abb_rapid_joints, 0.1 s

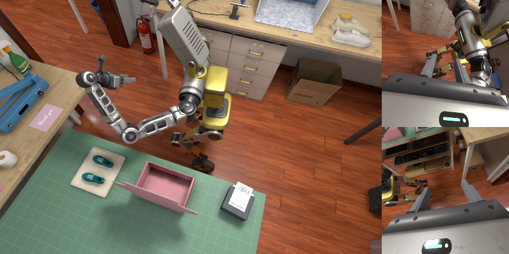R joints 86 62 -35 63 -60 115 -55, 441 -381 1094, 16 78 -61, 98 -18 3, 76. L joints 93 42 -41 83 -33 115 -25, 336 175 1148, -46 -66 -60, -88 39 26, 44. Torso joints 269. Base. Camera -85 781 1917, 10 -47 -88, -98 -20 0
T_ROB_R: MoveAbsJ [86.3,61.8,-34.5,63.2,-60.2,115.4,-55.5], vmax, fine, tool0;
T_ROB_R: g_MoveTo 76.0;
T_ROB_L: MoveAbsJ [93.2,42.1,-41.0,82.8,-32.8,115.3,-25.4], vmax, fine, tool0;
T_ROB_L: g_MoveTo 43.7;
Set_torso [268.7];
Set_base [0.0,0.0,0.0];

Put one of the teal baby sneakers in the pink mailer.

T_ROB_R: MoveAbsJ [86.2,61.8,-34.5,63.2,-60.3,115.5,-55.5], vmax, fine, tool0;
Set_base [7.4,0.9,4.3];
